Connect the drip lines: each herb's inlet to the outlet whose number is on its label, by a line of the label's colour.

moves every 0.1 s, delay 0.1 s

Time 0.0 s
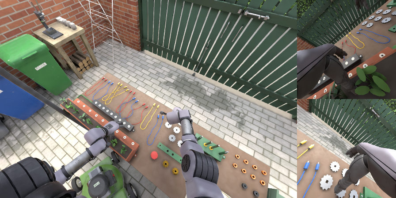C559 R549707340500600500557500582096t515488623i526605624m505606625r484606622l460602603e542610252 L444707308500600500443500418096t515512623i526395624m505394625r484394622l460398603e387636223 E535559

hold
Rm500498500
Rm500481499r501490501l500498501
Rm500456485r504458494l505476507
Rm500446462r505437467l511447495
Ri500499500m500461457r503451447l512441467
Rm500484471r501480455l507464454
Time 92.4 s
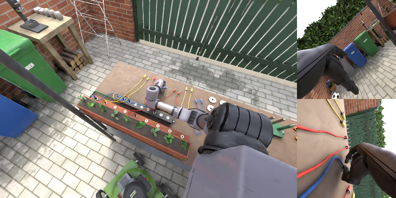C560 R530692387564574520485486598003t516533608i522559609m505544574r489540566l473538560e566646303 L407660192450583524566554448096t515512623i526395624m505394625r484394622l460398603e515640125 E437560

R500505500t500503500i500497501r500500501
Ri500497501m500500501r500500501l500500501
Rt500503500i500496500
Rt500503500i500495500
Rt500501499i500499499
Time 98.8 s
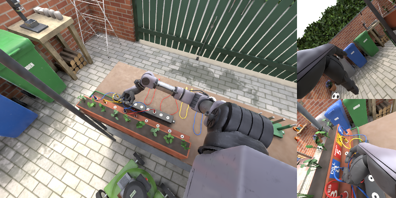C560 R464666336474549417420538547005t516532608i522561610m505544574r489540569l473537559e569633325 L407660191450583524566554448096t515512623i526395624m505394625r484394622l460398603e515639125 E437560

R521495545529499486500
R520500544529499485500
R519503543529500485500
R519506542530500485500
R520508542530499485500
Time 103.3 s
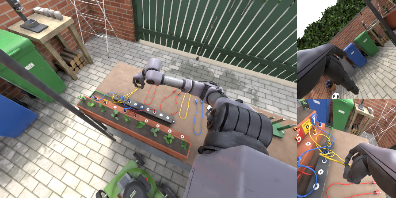C560 R483661365494595469427517566000t514539608i521552610m505545563r488542556l472539551e579623331 L407660192450583524566554448096t515512623i526395624m505394625r484394622l460398603e515639125 E437560

R489502469469499516500
R490507473470499517500
R492517478471500516500
R493526483474500514500
R494531489483500510500
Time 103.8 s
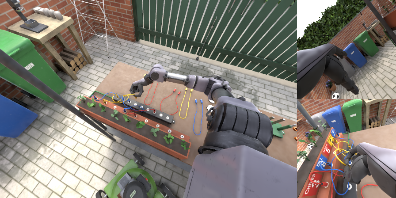C560 R477665349473561426419527552000t514539608i521552610m505545562r488542556l472540551e584617334 L407660192450583524566554448096t515512623i526395624m505394625r484394622l460398603e515639125 E437560

R497531494492500505500
R499522499497500502500
R500512501
Rt502509496i499492495r500501500l500501499
Rt502506498i500495497
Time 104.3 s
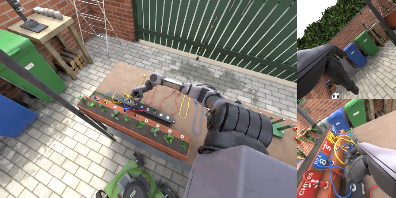C560 R476675346469549419417527548000t514539608i521552610m505545562r488542556l472540551e577627328 L407660192450583524566554448096t515512623i526395624m505394625r484394622l460398603e515639125 E437560

Rt502505498
Rm500500501l500500501
R500501500i500495497r500499501
R500502500501500500500m500500502l500499501
R500504500503500500500
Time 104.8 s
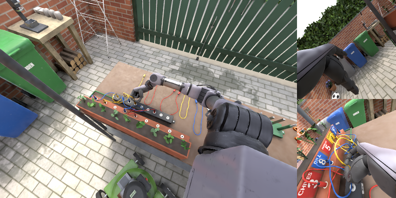C560 R476676346469550419417527549000t514538608i521552610m505545563r488543556l472540551e577627328 L407660192450583524566554448096t515512623i526395624m505394625r484394622l460398603e515639125 E437560

R500505500
R500506500
R500506500
R500507499
R501508499
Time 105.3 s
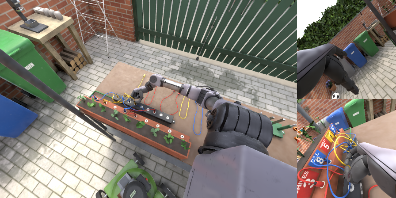C560 R476678346469552420417526549000t514538608i521552610m505545565r488542557l472540552e577629326 L407660192450583524566554448096t515512623i526395624m505394625r484394622l460398603e515639125 E437560

R501510498t502506497i500494496m500500499
R502511498t502507497
R502512497t501508497i499493496
R502509498t501509497
Rt501510497i499492495
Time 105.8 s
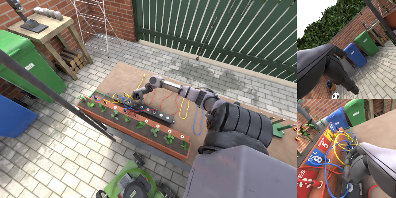C560 R476681346469552420417525549000t516537607i521552609m505545564r488542557l472540552e576630325 L407660192450583524566554448096t515512623i526395624m505394625r484394622l460398603e515640125 E437560

R502505498i499491495
R501499499t501511496i499491494
R501497500t501512496i499490494
hold
Rt502509496i500491495m500500499r500501499l500501499
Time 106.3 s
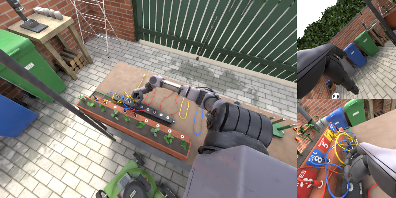C560 R476680346469552420417526549000t515539608i521552610m505545564r488542557l472540552e576630326 L407660192450583524566554448096t515512623i526395624m505394625r484394622l460398603e515639125 E437560

Rt501506497i499494496
Rt501505498
hold
Ri499495497m500500501r500499501l500500501
Rt501502499i500498498m500499503r500499503l500499502
R500501500t501497500i500504499m500500506r500499505l500499504
R500500501t501494500i501507499m500500506r500500507l501497506
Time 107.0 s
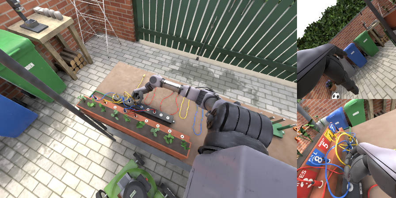C560 R476680346469552420417526549000t515539609i521553610m505544564r488542557l472540552e576630326 L407660192450583524566554448096t515512623i526395624m505394625r484394622l460398603e515639125 E437560

R501498502t501494500i501507500m500500506r500499506l501498506
R502491506m500500505r500499504
R504483511502500499500m500499504r500498503l500500502
R506476525512499496500
R509473538522498493500
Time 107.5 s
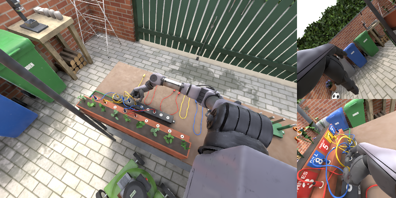C560 R477676349469553421417526550005t516532608i522561610m505544573r489541565l473537559e577627328 L407660191450583524566554448096t515512623i526395624m505394625r484394622l460398603e515639125 E437560

R509478545529497490500
R509486545532497489500
R508492545533497489500
R507497544533497489500
R507501544533497488500
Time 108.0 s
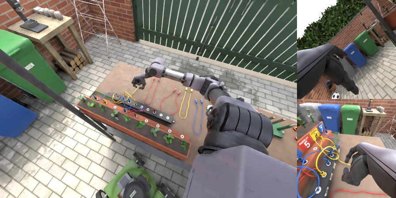C560 R482668372484588456418513555005t516532609i522561610m505543574r489540566l473537559e579618335 L407660191450583524566554448096t515512623i526395624m505394625r484394622l460398603e515639125 E437560

R507504542533497488500
R506507541533497488500
R506510539533497489500
R506514539534497489500
R505517538533497488500
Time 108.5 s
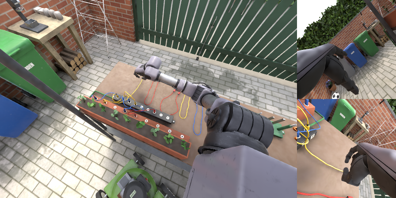C560 R486670397505599513416497554005t516532609i522561610m505543574r489540566l473538559e570628329 L407660192450583524566554448096t515512623i526395624m505394625r484394622l460398603e515640125 E437560

R505520534532497488500
R503522529528497490500
R503524521521498493500
R501522513513498495500
R501518506
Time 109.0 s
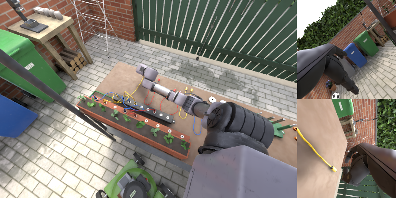C560 R489678416519578559412487546005t516532609i522561610m505543574r489540566l473538559e559638320 L407660191450583524566554448096t515512623i526395624m505394625r484394622l460398603e515639125 E437560

R500511502
R500505501501500500500
hold
hold
hold
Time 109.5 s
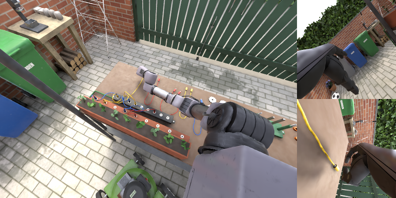C560 R489683418520574564411486544005t516532609i522561610m505543574r489540566l473538559e556639318 L407660192450583524566554448096t515512623i526395624m505394625r484394622l460398603e515639125 E437560

hold
R500511499
R500521499t500502500i500498500
R500524498499500501500t500504499i500497499r500500499
R500520499t500502500i500499500r500501500
R500513500t500504500i500497500r500501500
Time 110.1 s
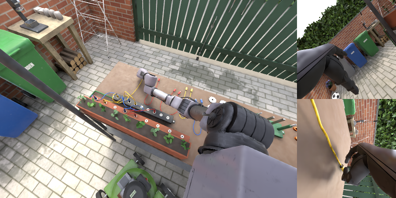C560 R490690417520574564411486544003t516534608i522559609m505543574r489540566l473538559e553640317 L407660191450583524566554448096t515512623i526395624m505394625r484394622l460398603e515639125 E437560

R499507500i500495500r500500501
R500503500t500503500
Rt500503500i500495500
Rt500499500i500499500r500500499
Rt501504498i500496498m500500499r500500498l500500499
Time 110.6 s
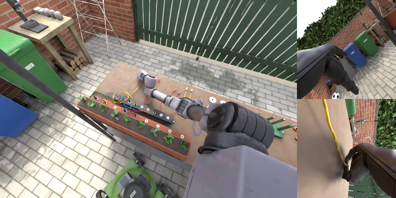C560 R489694417519575564411486544000t515537609i522555610m505543574r489540567l473538559e551641317 L407660192450583524566554448096t515512623i526395624m505394625r484394622l460398603e515640125 E437560

R502501499t501508496i499492496m500500497r500500497l500500497
R501494498t501511495i499490495r500500497
R501486496499499499500m500500497r500500497l500500498
R500475489495497499500t502507497i500493496m500500497r500500497l500500498
R499467480490495499500t502504498i500496497m500500497r500500497l500500498
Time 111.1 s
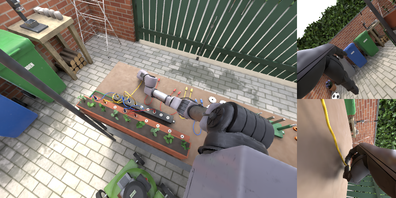C560 R489691416520575563411487544000t514539608i521553610m505543571r489540563l473538556e553641317 L407660191450583524566554448096t515512623i526395624m505394625r484394622l460398603e515639125 E437560

R499464467484494499500i500495497m500500497r500500497l500500498
R500464456478493499500t502506497i499494496m500500497r500501497l500501498
R500466449474493499500t502507497i499493496m500500497r500501497l500501498
R500467444471493498500t502508496i499492495m500500497l500501498
R501470440469494498500i499491495r500501498
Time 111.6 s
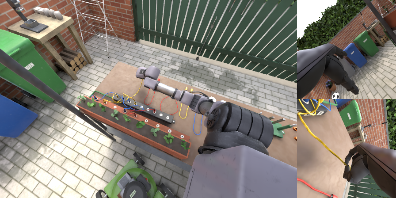C560 R489674397515590540407500536000t514539608i521553610m505543566r488541558l473538553e570634323 L407660191450583524566554448096t515512623i526395624m505394625r484394622l460398603e515639125 E437560

R501473439468495498500t503510495i499490494m500501498l500501499
R503475437468497497500r500502499l500501499
R503477438468499497500m500501499l500501499
R504480437467501498500
R504482438466503499500
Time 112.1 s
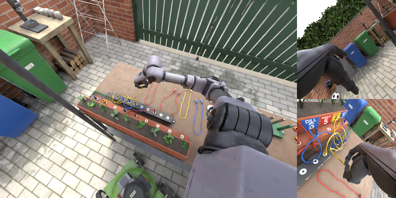C560 R490661363518598489405520523000t514539608i521553610m505544563r488543556l472540551e581616336 L407660192450583524566554448096t515512623i526395624m505394625r484394622l460398603e515639125 E437560

R506486438466505499500
R506489439466507500500
R507496444467509502500
R508502449469512504500
R509514455471514506500
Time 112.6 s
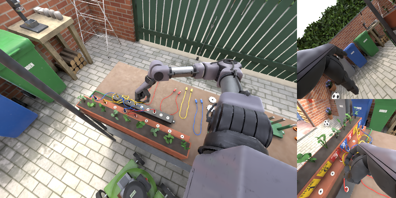C560 R493654329515575436406531516000t514539608i521553610m505545563r488543556l472540551e590595343 L407660192450583524566554448096t515512623i526395624m505394625r484394622l460398603e515639125 E437560

R509525464475515508500
R506531478485512507500
R505531489494508504500t502508496i499492495
R502522497t503509495i500491494
R501512500501501501500t502506497i499494496
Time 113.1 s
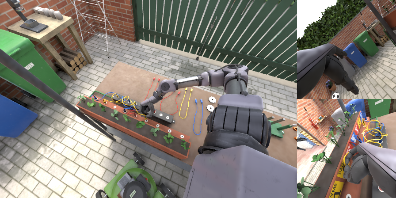C560 R496665312492549413407528524000t514539608i521553610m505545563r488543556l472540551e597601336 L407660191450583524566554448096t515512623i526395624m505394625r484394622l460398603e515639125 E437560

R500504501t502504498i500496497
hold
Rr500499501
Rm500500501
R500501500501500499500
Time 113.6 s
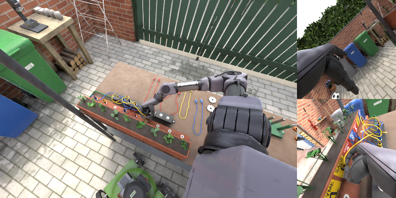C560 R497668312491550414407527525000t514539608i521553610m505545563r488543556l472540551e598606333 L407660192450583524566554448096t515512623i526395624m505394625r484394622l460398603e515639125 E437560

R500503499506500500500
R500504498510500500500
R501505499508501500500
R501506499
R500506499
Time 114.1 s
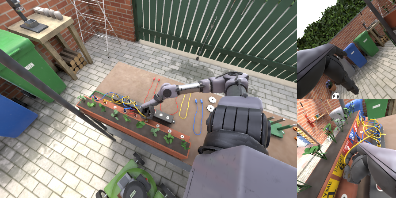C560 R497670312491558419407525528000t514539608i521553610m505545564r488542557l472540551e600606332 L407660191450583524566554448096t515512623i526395624m505394625r484394622l460398603e515639125 E437560

R500507499
R500508499t502505498i500495497
R501510499t502506498i500494497m500500499
R502510499t501508497i499493496
R502510499t501509497i499492496r500501499
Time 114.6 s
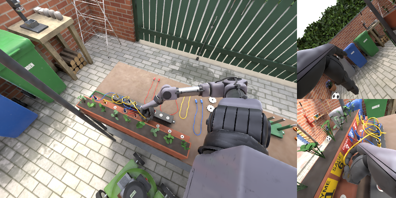C560 R497673312490558419407524529000t515538608i521553609m505545564r488542557l472540551e600611328 L407660192450583524566554448096t515512623i526395624m505394625r484394622l460398603e515639125 E437560

Rt501510496i499491495
Rt501511496i499490494
R501501499
R501497500
R500496500
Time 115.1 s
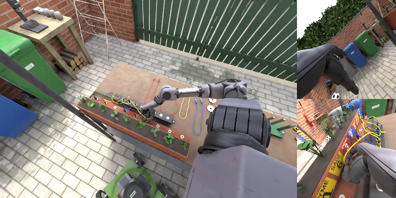C560 R497673312490559420407524529000t516538607i521553609m505545563r488543556l472540551e600612328 L407660192450583524566554448096t515512623i526395624m505394625r484394622l460398603e515640125 E437560

hold
Rt502509496i499491495
Rt502510495i499490494
hold
R500500500t502506497i499494496m500500502r500499502l500500502
R500501500t502499499i500502498m500499507r500499505l501498505
R500500501t502494501i501507500m500499507r500497507l501498506
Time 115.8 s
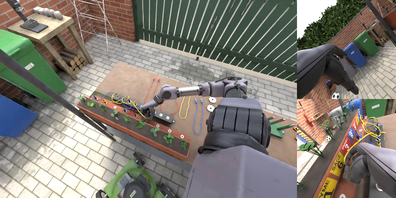C560 R497673312490558419407524529000t514539608i521553610m505545563r488543556l472540551e600610329 L407660192450583524566554448096t515512623i526395624m505394625r484394622l460398603e515639125 E437560

R501498503t502493501i501508501m500500506r500499506l500499505
R501492506500499499500t500494501m500500506r500499505l500500504
R500486512501498497500t499497500i500502500m500500504
R500480530509496492500t500499500r500499502
R500477548518493488500
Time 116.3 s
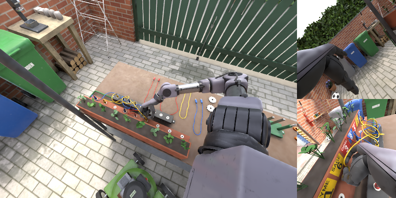C560 R497671314492559419407525528005t516532609i522561610m505544573r489541565l473538559e599605334 L407660191450583524566554448096t515512623i526395624m505394625r484394622l460398603e515639125 E437560

R500481560525491486500t500501500
R502489562528490487500
R505496560530491489500
R508501562532490491500
R511505561532491493500
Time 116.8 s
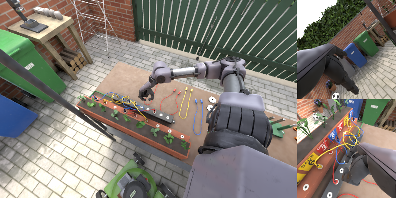C560 R499663345518586453410534528005t515532609i522561610m505544574r489540566l473538559e591595343 L407660191450583524566554448096t515512623i526395624m505394625r484394622l460398603e515639125 E437560

R513509559533492495500
R517512557534493498500
R519515556534494500500
R522517552533496502500
R522520547532497504500
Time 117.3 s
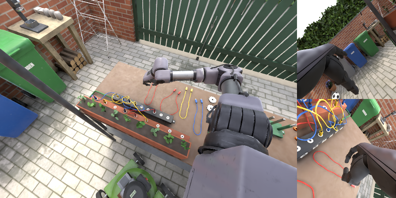C560 R506667379527596511408522533005t515532609i522561610m505544574r489540566l473538559e592602339 L407660192450583524566554448096t515512623i526395624m505394625r484394622l460398603e515639125 E437560

R522520539528499505500
R522521534526501505500
R520521526522502505500
R518522519518502505500
R514521513513502505500
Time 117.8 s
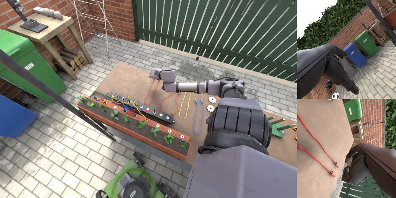C560 R517676401521581555408498538005t515532609i522561610m505544574r489540566l473538559e598614328 L407660192450583524566554448096t515512623i526395624m505394625r484394622l460398603e515639125 E437560

R512520509508503504500
R506514504503502503500
R503509501
hold
hold
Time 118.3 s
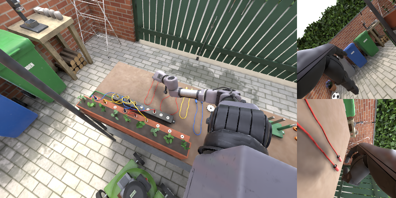C560 R522683406518575564409487540005t515532609i522561610m505544574r489540566l473538559e597622321 L407660192450583524566554448096t515512623i526395624m505394625r484394622l460398603e515639125 E437560

R500501500
hold
hold
hold
R500509500501500501500
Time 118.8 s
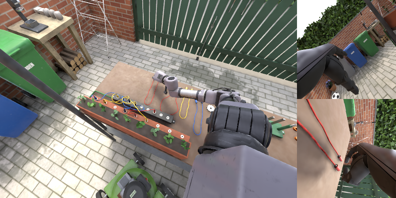C560 R522684406518575564409487540005t515532609i522561610m505544574r489540566l473538559e596623321 L407660192450583524566554448096t515512623i526395624m505394625r484394622l460398603e515639125 E437560

R499519500t500501500i500498500
R499523499t500502499i500498499
R499518499t501505498i500496498m500500498r500500498l500500498
R500512500t500502500i500498500m500500501r500500501l500499500
R500507500t500503501i500496501m500500501r500500501
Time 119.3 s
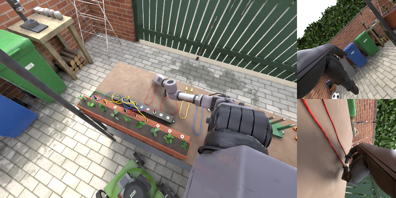C560 R522693406517574565410486540000t516536607i522558608m505544573r489540565l473538558e592629316 L407660192450583524566554448096t515512623i526395624m505394625r484394622l460398603e515639125 E437560

Rm500500501r500500501l500500501
Rt500503500i500496500
Rt500504500i500495500
Rt500501499i500499499
R501499500t501505497i500495497m500500498r500500498l500500499
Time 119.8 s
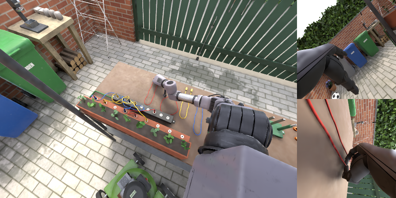C560 R521693406517574565410486540000t515538609i521554610m505544575r489540566l473538559e591630316 L407660192450583524566554448096t515512623i526395624m505394625r484394622l460398603e515639125 E437560

R499491499t501510495i499491495m500500497r500500497l500500497
R496480497499500499500t501508496i499492496m500500497r500500497
R491470492495500499500t501505498i499495497m500500497r500500497l500500498
R485465485490501499500m500500497r500500497l500500498
R479464476483502499500m500500497r500500497l500500498
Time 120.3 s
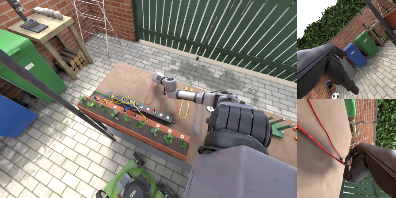C560 R519684403518577561410488541000t514539608i521553610m505544570r489540562l473538556e594626319 L407660192450583524566554448096t515512623i526395624m505394625r484394622l460398603e515639125 E437560

R474465468477503500500t502505498i500495497m500500497r500500497l500500498
R470466461471504501500t502506497i500494496m500500497r500501497l500501498
R469469456468506503500t502507497i499493496m500500497l500501498
R469473455467507504500t502508496i499492495m500500497r500501498l500501498
R471477455466508506500t502509496i499491495r500501498l500501498
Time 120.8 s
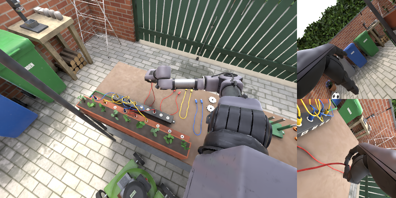C560 R506669385519595525412505548000t514539608i521553610m505544566r488541558l473538553e595609333 L407660192450583524566554448096t515512623i526395624m505394625r484394622l460398603e515639125 E437560

R474481457465509508500i499490493m500501498
R477485460466510509500i499490494r500502499l500501499
R480490462467510511500t503510495
R482495463467510513500
R487501468467510514500
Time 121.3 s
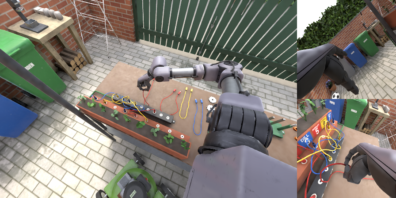C560 R492661358502591459418525551000t514539608i521553610m505545563r488543556l472540551e590599342 L407660191450583524566554448096t515512623i526395624m505394625r484394622l460398603e515639125 E437560

R490507470468510516500
R493516475470509516500
R497525480473508516500
R499531487482506513500
R501532494491504508500
